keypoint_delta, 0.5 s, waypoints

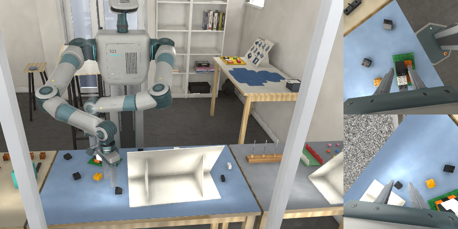R -251 849 1003, 0 100 0, -63 0 77, 52. L -368 857 1249, 0 100 0, 31 0 95, 49. Base. Camera 934, 1 45 89, 100 -3 0

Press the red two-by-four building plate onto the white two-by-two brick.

R500500500499500500499500500 L538457495495500504505501501 B500500500
